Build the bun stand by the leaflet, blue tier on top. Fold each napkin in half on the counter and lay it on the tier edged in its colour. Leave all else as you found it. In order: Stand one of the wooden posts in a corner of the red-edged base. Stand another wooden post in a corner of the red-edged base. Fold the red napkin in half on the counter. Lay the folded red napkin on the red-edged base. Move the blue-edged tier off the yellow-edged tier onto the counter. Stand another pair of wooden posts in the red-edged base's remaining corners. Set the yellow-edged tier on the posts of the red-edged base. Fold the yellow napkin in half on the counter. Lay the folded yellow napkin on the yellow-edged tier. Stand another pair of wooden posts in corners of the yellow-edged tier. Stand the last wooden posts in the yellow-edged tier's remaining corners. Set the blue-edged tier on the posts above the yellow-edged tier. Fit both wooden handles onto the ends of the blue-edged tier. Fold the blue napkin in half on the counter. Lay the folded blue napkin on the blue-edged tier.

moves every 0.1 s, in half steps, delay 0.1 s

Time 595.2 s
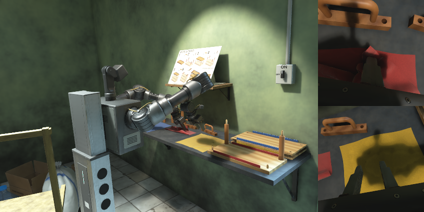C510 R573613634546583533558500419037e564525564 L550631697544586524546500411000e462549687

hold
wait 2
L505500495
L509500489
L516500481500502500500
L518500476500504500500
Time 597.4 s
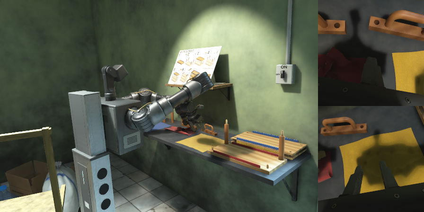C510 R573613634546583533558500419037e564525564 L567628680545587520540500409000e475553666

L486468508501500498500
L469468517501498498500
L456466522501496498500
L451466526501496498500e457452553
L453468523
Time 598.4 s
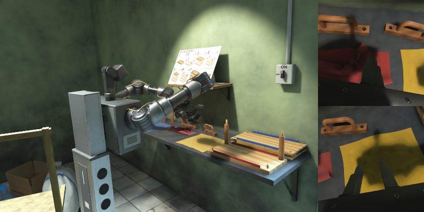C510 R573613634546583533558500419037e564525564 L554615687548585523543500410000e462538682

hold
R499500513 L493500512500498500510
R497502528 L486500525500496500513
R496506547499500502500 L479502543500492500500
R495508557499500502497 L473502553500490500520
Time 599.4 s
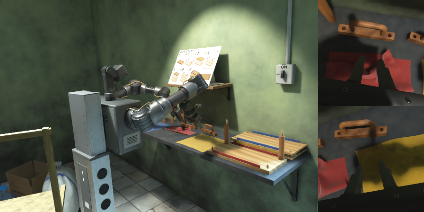C510 R572615655544584531558500419034e558530582 L544616706545585529553500416033e454539692

R495508564e471512554 L470504556500492500500
R493512558500500500500e472512549 L475506551500492500500
R493514552 L480510541500494500500
R492520546 L486518531500496500500
R491522542 L490524524
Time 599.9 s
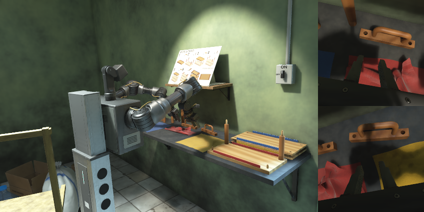C510 R570619669543585531558500419034e552534594 L538618718543585531558500419033e449541698

R490524538500498500500 L493526519500498500500
R490522538 L493526519
R490524538 L491526519
R490524538502498499500 L493524519
R492522531 L494524516500498500500
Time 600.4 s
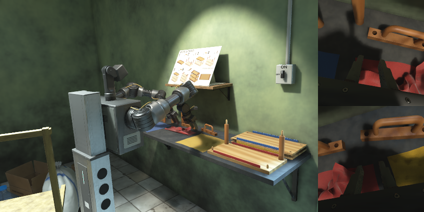C510 R568625679543585531559500419034e547540603 L536625723543585531559500419033e448545700

R493520521 L496522509
R497516511 L497518503e500504500
R499516502 L498514501
R500512500 L500512500
R500514500 L500514500
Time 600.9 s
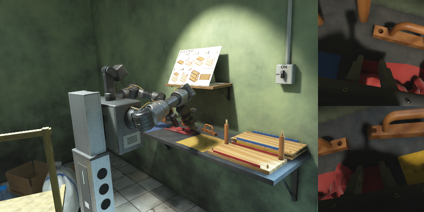C510 R567630682543585532559500420034e545544606 L535629724543585532560500420033e449547700

R500514500 L500514500
R500514500 L500514500
R498512501 L500510500
R500508500 L500508500
R500508500500500500497
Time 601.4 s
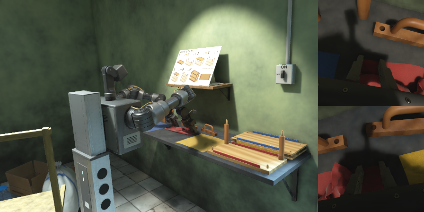C510 R567632682543584532559500420034e545546606 L535632724543585532560500420033e449549701

L500506500
hold
hold
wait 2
R499506502499500502495 L501506498501500502494
R497506503499500502490 L503506495501500502490
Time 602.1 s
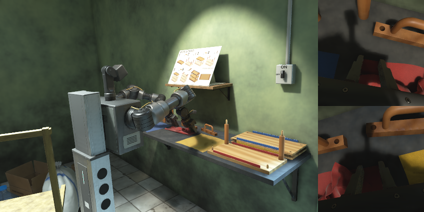C510 R567632682543584532559500419028e545546606 L535632724543584532560500420033e449549701

R497506505 L505506495
R497506505498498501494 L501506498498500501493
R495506505 L501506498
R495506505500500500494 L501506498500500500495
R494506508 L503504497501500502500
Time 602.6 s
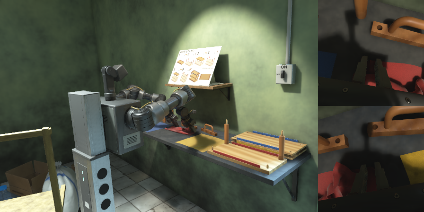C510 R566632683543584532560500420013e544546607 L536632723543584532560500420013e450549700

R494506508501500502494 L503506497501500502493
R494506510499500502494 L505504495499500502494
R492506510 L503504495498500501495
L505504495
hold
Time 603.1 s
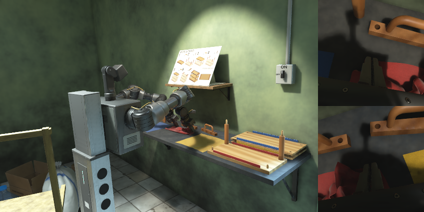C510 R565632685543585531559500419004e543547608 L537632722543585532560500420003e450549699

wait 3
R499506502
hold
hold
R494498502502498499495 L499496496502500499500
R491488498 L495486495
R488474493503500497500 L490472492503500497500
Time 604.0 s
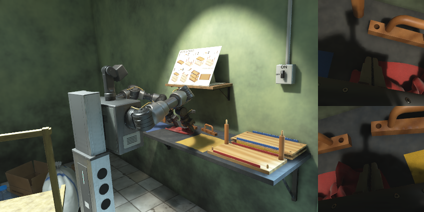C510 R564631685543584532560500420003e543546608 L537631721543584533560500420002e450548699

R487460489505500495500 L485460490503500495500
R484456486505500495500 L482456488503500495500
R484456488503500495500e495460489 L484456488503500495500
R482458486503500495500 L482458486505500495500
R479454485504500493500 L479456485506500492500
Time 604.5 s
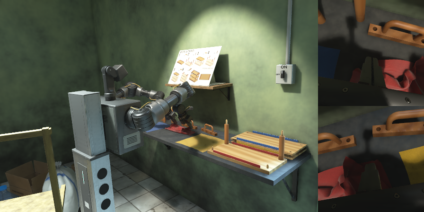C510 R561621682547581535560500420000e543537605 L533621718547581535560500420002e444541702

R474450482506500492500 L475452484506500492500
R474450480508500490500 L474450480506500490500
R474450480508500490500 L474448480508500490500e468458505
R474450480508500490500 L472450481508500490500
R472452481506502492500 L472450481508500492500
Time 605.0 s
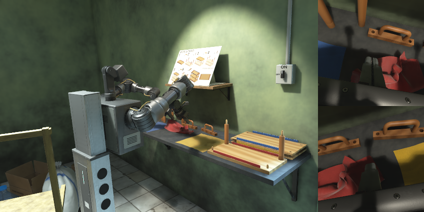C510 R555610677553575540560500420000e541527602 L527610714553575540560500420002e436531704

R472452481506502492500 L471450479508500492500
R477448484506500492500 L477450484506500492500
R482446486504500493500e478456489 L482448488505500495500
R489444491e473450487 L490444492
R493442496501500498500e468444482 L494440493501500498500
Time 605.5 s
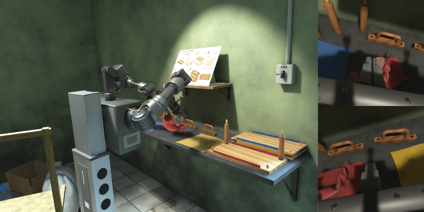C510 R549596673558569543560500420000e536517599 L521597710558569543560500420002e429523703

R497440497e476452480 L497440497
R498440499e482460478 L498440499
R498440499 L498440499
R497440497501500498500 L497442497502500499500
R497440497 L497440497
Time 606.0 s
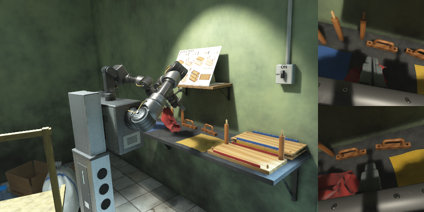C510 R548581673558569544560500420000e531506593 L520581709558568544560500420002e425515700

R495442497 L497440497501500498500
R496440499 L497440497e483466484
R498442499502500499500 L498444499
R498452499e483472482 L498452499
R499464496e479476485 L498464499502500499500
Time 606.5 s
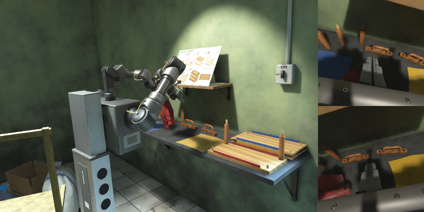C510 R547566672559567545560501420000e528499588 L519566709559567544560500420002e421507697

R498482499499500498500 L498480499
R500492500
hold
hold
hold
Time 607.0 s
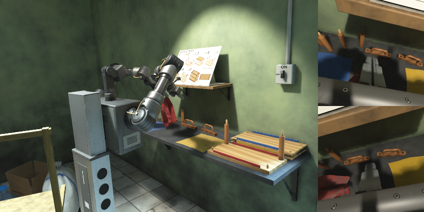C510 R547563672560567544560500420000e526497588 L519563709559567545560500420002e421506696

hold
hold
hold
hold
hold
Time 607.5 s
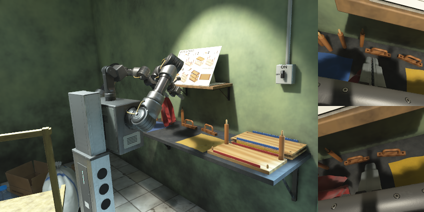C510 R547563672560567544560500420000e526497588 L519563709559567545560500420002e421506696

hold
hold
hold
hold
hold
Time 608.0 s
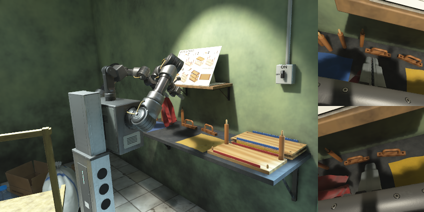C510 R547563672560567544560500420000e526498588 L519563709559567545560500420002e421506696

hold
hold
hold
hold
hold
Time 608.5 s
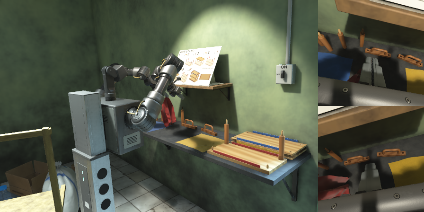C510 R547563672560567544560500420000e526498588 L519563709559567545560500420002e421506696

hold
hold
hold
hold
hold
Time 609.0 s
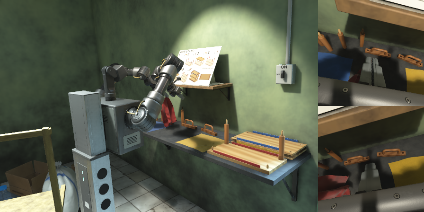C510 R547563672560567544560500420000e526497588 L519563709559567545560500420002e421506696

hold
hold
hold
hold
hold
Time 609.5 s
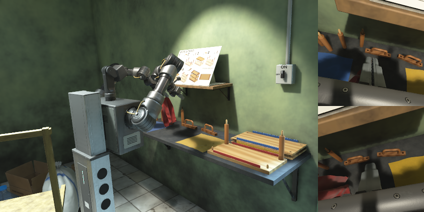C510 R547563672560567544560500420000e526497588 L519563709559567545560500420002e421506696

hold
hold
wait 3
R506504490500500500510 L504500491500502500500
R514506477 L509500481500504500500
R524510460499500502500 L516500467500506500500
